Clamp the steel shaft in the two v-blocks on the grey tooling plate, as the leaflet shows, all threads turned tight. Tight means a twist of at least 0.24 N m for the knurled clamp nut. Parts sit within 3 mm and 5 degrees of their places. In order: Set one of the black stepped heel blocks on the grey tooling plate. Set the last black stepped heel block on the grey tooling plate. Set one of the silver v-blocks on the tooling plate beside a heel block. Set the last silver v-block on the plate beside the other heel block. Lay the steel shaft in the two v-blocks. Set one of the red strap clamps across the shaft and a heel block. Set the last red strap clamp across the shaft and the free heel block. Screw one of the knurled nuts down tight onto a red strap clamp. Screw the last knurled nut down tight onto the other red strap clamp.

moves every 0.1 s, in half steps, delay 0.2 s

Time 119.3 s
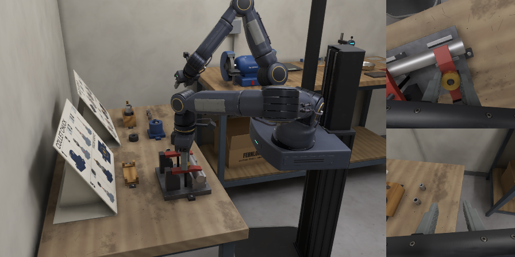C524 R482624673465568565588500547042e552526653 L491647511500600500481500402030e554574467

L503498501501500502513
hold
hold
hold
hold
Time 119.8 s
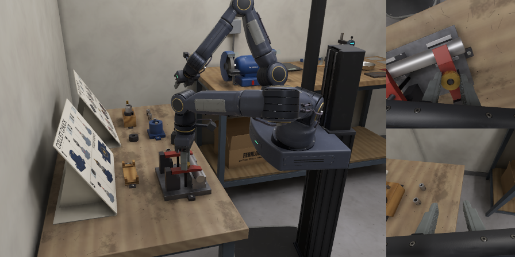C524 R482624673465568565588500547042e552526653 L491647511500600500481500402041e554574467

hold
L501500502500476500500
L501500502500432500500e496494506
L501498502500402500500
L503498501500392500500
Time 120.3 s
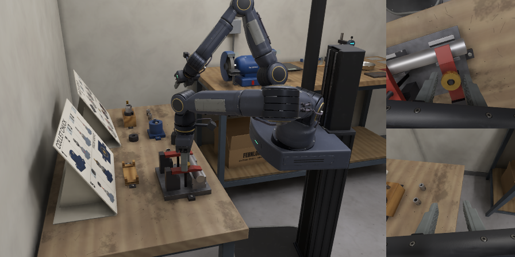C524 R482624673465568565588500547042e552526653 L491647511500600500495500400043e554574467

L502496499500390500500
L503498501500394500500e497482510
L503498501500416500500
L503500501500460500500
hold
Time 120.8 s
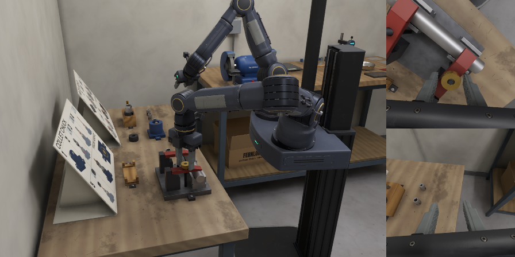C524 R482624673465568565588500547042e552526653 L491647511500600500580500440043e554568470

hold
L501498502500500500460
L503498501500500500460
L503498501500502500460
hold
L502498499500500500460
hold
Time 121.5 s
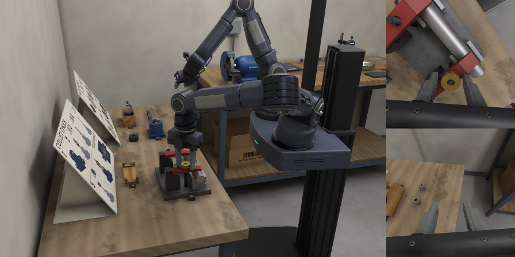C524 R482624673465568565588500547042e552526653 L491647511500600500586500449040e554567470

L500498500500506500500
L500498500500542500500
L500498500501582502500
L501498502501602502500
L503498501498598501500e497526491
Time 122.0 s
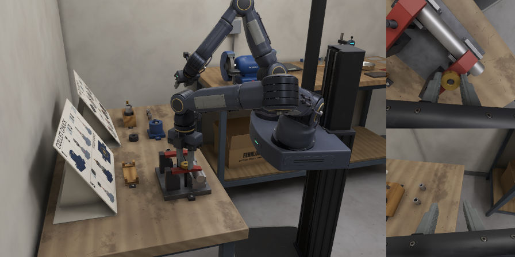C524 R482624673465568565588500547042e552526653 L491647511501600500578500438031e554568470

L503498501500560500500
L503498501500522500500
hold
hold
L503498501500530500500
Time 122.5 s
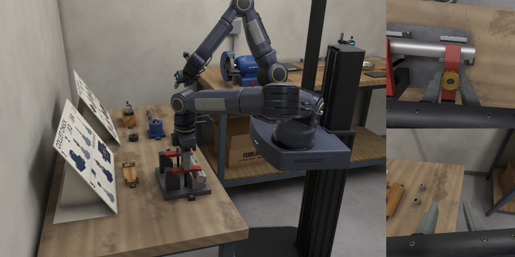C524 R482624673465568565588500547042e552526653 L491646511500600500525500403030e554573468

L503498501500554500500
L503498501500540500500
L501498502500516500500
hold
hold
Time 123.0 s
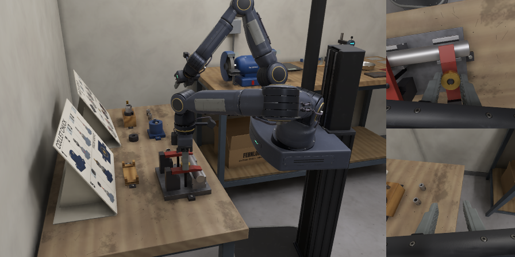C524 R482624673465568565588500547042e552526653 L491646511500600500500500400031e554574467

hold
hold
hold
hold
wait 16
L501498502501542502500
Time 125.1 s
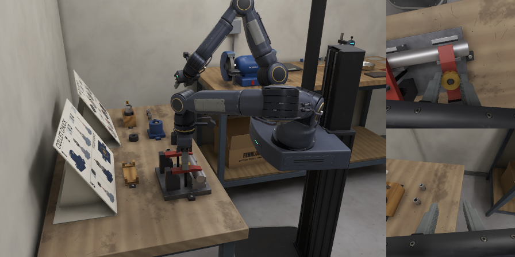C524 R482624673465568565588500547042e552526653 L491646511500600500499500400030e554574467

L501498502501578502500
L503498501500560500500
hold
hold
hold
